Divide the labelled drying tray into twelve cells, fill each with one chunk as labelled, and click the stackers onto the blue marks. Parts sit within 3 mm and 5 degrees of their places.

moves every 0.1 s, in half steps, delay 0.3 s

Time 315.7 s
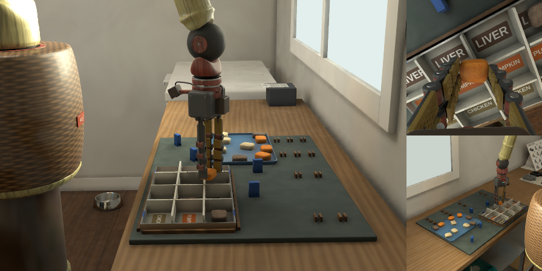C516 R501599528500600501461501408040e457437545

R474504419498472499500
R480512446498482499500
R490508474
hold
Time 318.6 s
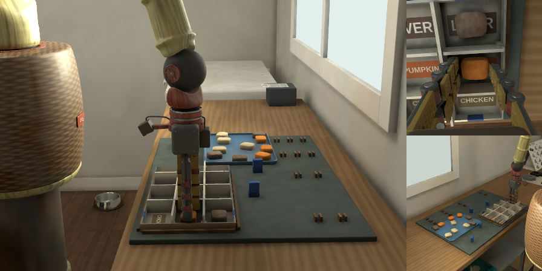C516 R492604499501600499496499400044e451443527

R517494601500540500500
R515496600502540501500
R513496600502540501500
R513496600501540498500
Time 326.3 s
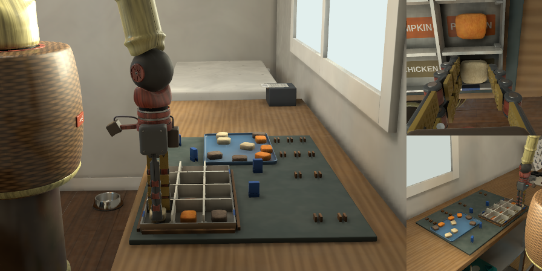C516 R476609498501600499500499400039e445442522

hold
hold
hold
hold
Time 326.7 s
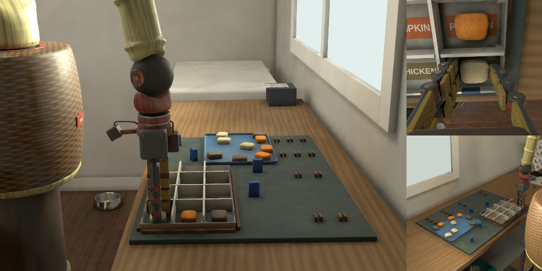C516 R476610498501600499500499400045e446444522

hold
R496496505
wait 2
R499496502
hold
R499492502500498500508
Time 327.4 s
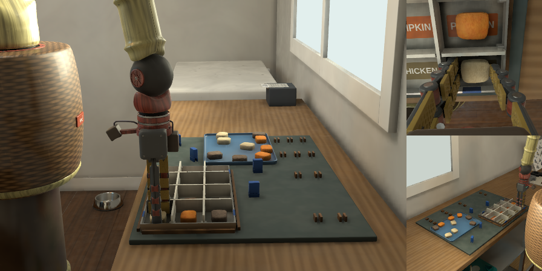C516 R476611498501600499500499400045e446444522

R498466504
R501440513500496500500
R512442547500486500500
R521464588500476500500
R529486609500470500500
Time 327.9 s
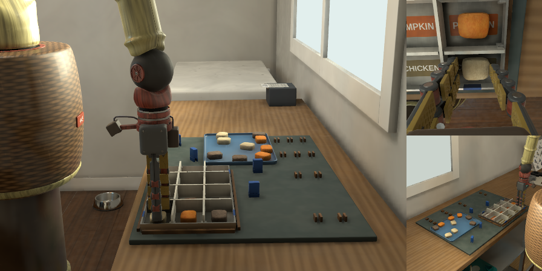C516 R476606498501600499501499400045e445442523

R532494612500466500500
R530498611502466501500
R528498610503466499500
R528498610503468499500
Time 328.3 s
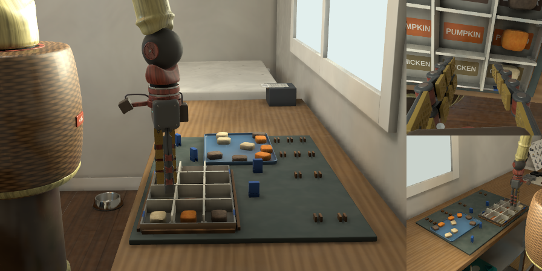C516 R481600517501600499519499402053e447434534

R528496612501468498500
R529496613501466498500
R529498613502466501500
R530500611502466501500
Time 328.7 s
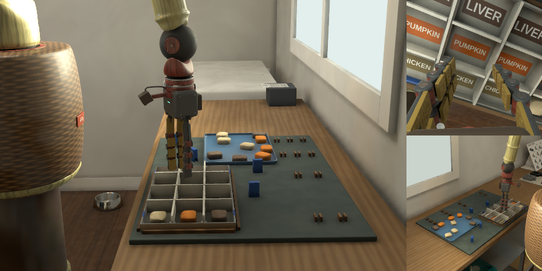C516 R488600540501600499542499409053e453433550

R531500609503468499500
R530498611503468499500
R528496610503466499500
R529498609503466499500
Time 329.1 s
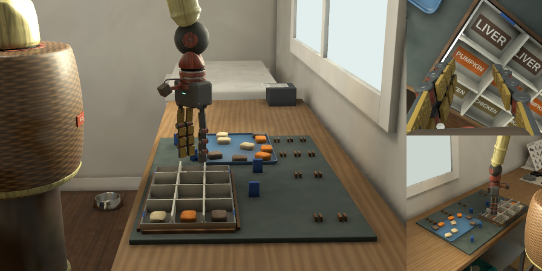C516 R494600564500600499563499422053e458433567

R531498609503466499500
R531498609502466501500
R531498609502468501500
R531498609503468499500
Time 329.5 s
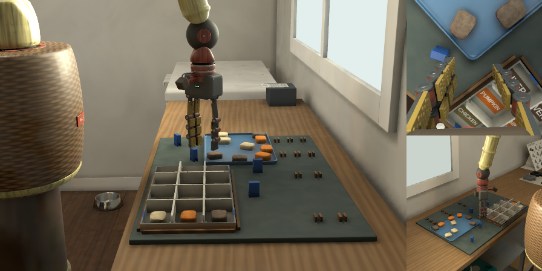C516 R501600587501600499580499440053e460435583

R532498608503466499500
R530498607503466499500
R531500605503468499500
R522506584503478499500
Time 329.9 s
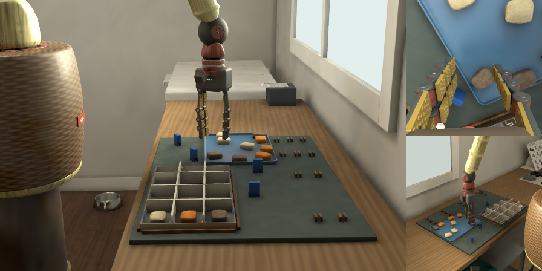C516 R508600611501600499592499461053e461438598

R514512558502486501500
R505510528
hold
hold
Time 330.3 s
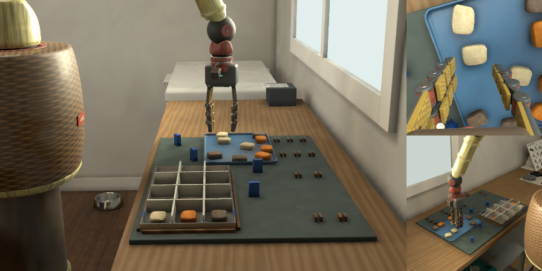C516 R513602631501600499598499480053e462443611

hold
hold
hold
R499498497
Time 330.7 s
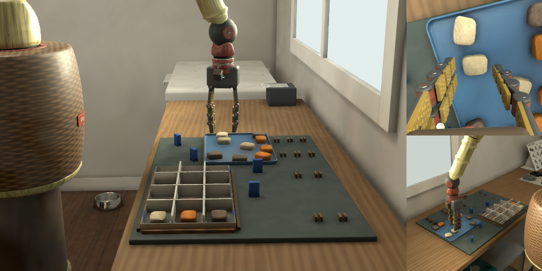C516 R514603634500600500598500482053e462445613

R500496496
hold
hold
hold
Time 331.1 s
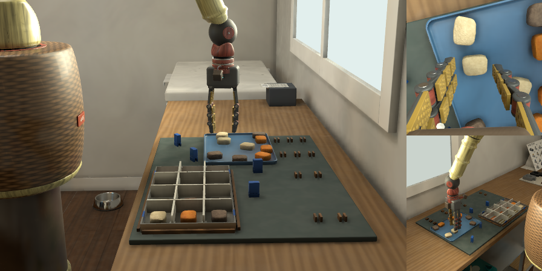C516 R514603634500600500598500482053e462445613

R498516499501498498500
R498532499
R497536497
R501524498500500500484
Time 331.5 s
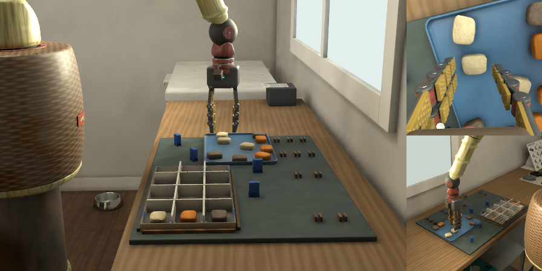C516 R514603633501600500598499482053e463445612

R499512497
R496502498
hold
hold
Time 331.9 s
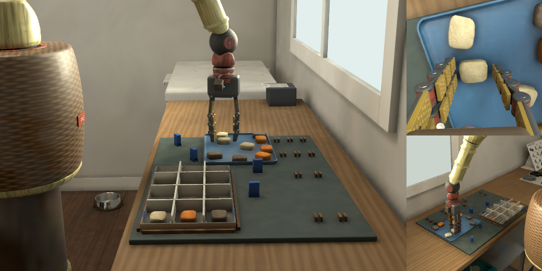C516 R515610633500600500598500482053e465451613

hold
R499498497
hold
hold
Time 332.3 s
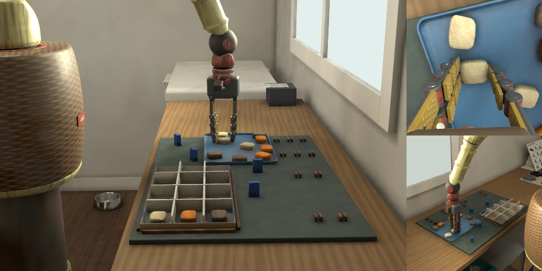C516 R514610634501600500598499482039e465451613

R497470497501502498500
R495444487500508500500
R486436457500520500500
R472450424500530500500
R465472404500534500500
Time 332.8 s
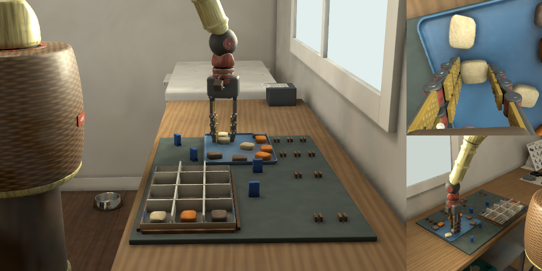C516 R514609633501600500598499482039e464450613

R464488397500536500500
R464498397499536502500
R466498398499536502500
R464498397500536500500
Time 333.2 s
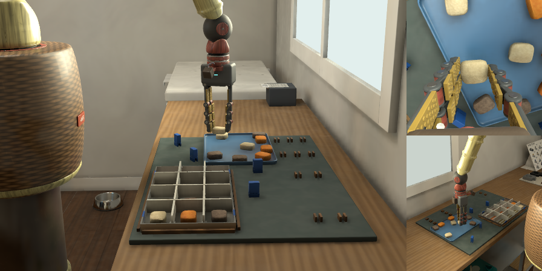C516 R510599620501600500593499464039e461438604

R462496396498536499500
R462496396497534501500
R464496397497534501500
R465496395500536500500
